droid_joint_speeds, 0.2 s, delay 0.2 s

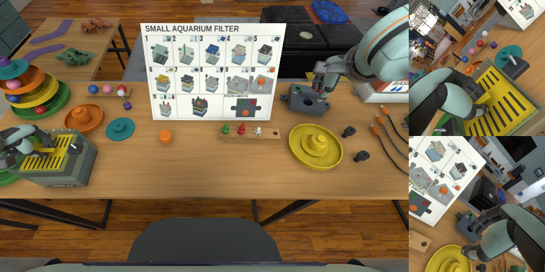R joints 90 89 -79 136 92 -92 115, 429 -266 231, 1 0 -100, 97 -26 1, 30, tips 12 18 104, 20 60 105, 6 61 105. L joints 59 121 -88 138 54 -32 75, 334 407 118, -1 -3 -100, -100 -3 1, 12, tips 12 -28 105, 20 -52 105, 5 -52 105. Torso joints 354. Base. Head 0 54. Camera 105 1 543, 54 0 -84, 0 -100 0

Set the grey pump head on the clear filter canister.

[0.00, 0.00, 0.00, 0.00, 0.00, 0.00, 0.00, 0.63, 0.000, 0.000, 0.000, 0.000, 0.000, 0.000, 0.000, 0.000, 0.000, 0.00, 0.00, 0.00, 0.00, 0.00, 0.00, 0.00, 0.69, 0.005, -0.002, 0.000, 0.000, 0.000, 0.000, 0.000, 0.000, 0.000, 0.000, 0.000, 0.000, 0.00, 0.00, 0.00]
